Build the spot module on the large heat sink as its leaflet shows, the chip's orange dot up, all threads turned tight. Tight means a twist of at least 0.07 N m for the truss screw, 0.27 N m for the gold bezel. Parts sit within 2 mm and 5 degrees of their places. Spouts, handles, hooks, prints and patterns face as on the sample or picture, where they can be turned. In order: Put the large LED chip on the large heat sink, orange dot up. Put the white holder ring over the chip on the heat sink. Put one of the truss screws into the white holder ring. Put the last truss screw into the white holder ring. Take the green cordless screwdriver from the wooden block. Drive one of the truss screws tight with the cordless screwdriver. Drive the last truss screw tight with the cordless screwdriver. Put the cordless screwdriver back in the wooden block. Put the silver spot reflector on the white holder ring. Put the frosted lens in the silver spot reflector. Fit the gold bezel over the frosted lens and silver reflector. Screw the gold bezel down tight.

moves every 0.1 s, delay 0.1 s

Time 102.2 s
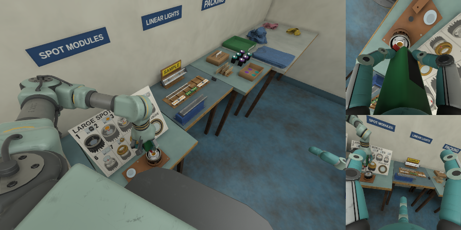C550 R587570291436508577576522561142t500418647i571541647m429541647e605626218 L471643327500600500413500451041t500527645i523489646m471485646e401574332 E525550

Lt502477490
Lt502477489
Lt502477489
Lt502476489
Lt502477490
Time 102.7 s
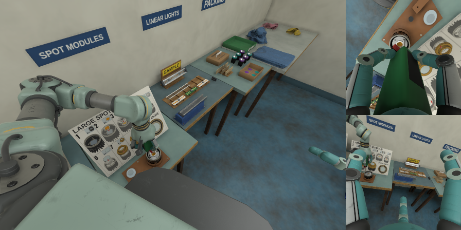C550 R587570291436508577576522561142t500418647i571541647m429541647e605626218 L471643327500600500413500451041t500527645i523489646m471485646e401574332 E525550

Lt502477490
Lt502477490
Lt502477490
Lt502477490m526516487
Lt502477490
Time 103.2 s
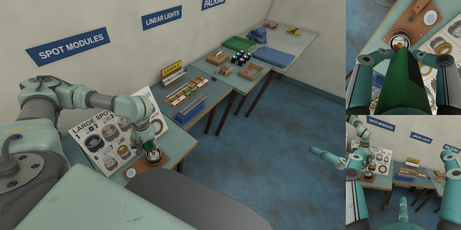C550 R587569291436508577576522561142t500418647i571541647m429541647e605626218 L471643326500600500413500451041t500527645i523488646m471486646e401574332 E525550

Lt501477490i476518485m527514487
Lt501477490
Lt501477490i479520486m529511488
R499499500 L498502501t501477490i479521486
Lt501477490m530509488
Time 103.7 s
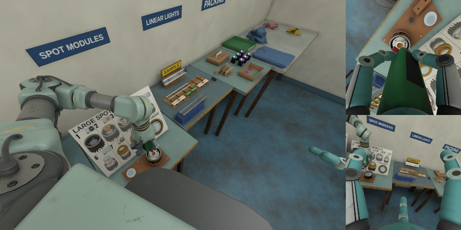C550 R587570291436508577576522561142t500418647i571541647m429541647e605626218 L471643326500600499414500450041t500527645i519486645m467489646e401574332 E525550

L498502501501502500500t501477489i480522485m531509487
L499500501
L499498501t501477490i482524485m532507488
L499496501501499500500
L499495501501496500500t501477490i482525485m532506488
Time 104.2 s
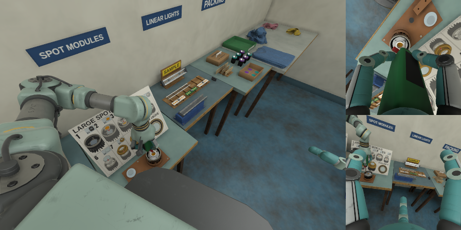C550 R587570291436508577576522561142t500418647i571541647m429541647e605626218 L471643326500600499414500449041t500527645i519486646m467489646e401574332 E525550

L499494501501489500500
L499494501501483500500t501477489m532506487
L499494500501477500500
L500495499501474500500t501475488m531508487
L500495499500473500500
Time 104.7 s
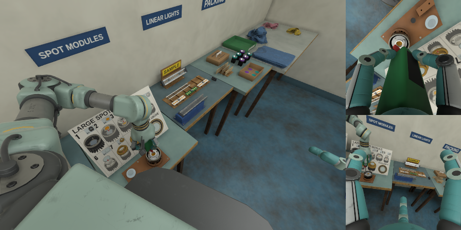C550 R587569291436508577576522561142t500418647i571541647m429541647e606626217 L470643326500600500423500436041t500527646i523489646m471485646e401574331 E525550

L500496499500473500500t501476489i475519484m527512487
L500495499500472500500
L500495499500472500500t501476489i471515484m522516488
L500493500500477500500t501476489i471514484m522517488
L501490500t501476489
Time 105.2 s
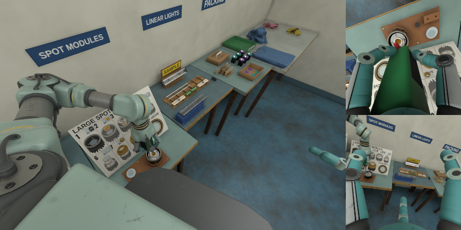C550 R587569291436508577576522561142t500418647i571541647m429541647e605626217 L470642326500600500450500413041t500527646i527493646m476481646e401573332 E525550

L505487504t501476488i471514484m522518487
L510486508t501476489i471514484
L516489515t501476489i470513484m522518487
L520493519t502476489m522519487
L520498519t502476489m522519487
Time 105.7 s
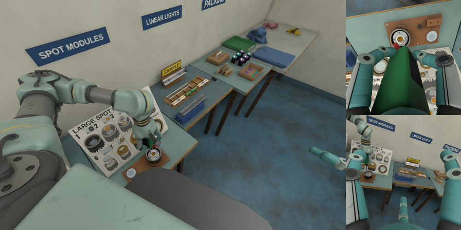C550 R587569291436508577576522561142t500418647i571541647m429541647e606626218 L473638329500600500461500408041t500527646i526491647m475482646e403571333 E525550

L516501515t502476489
L510502509t502476489i471514484
Lt502476489m523519487
L502499501t502476489
Lt502476489
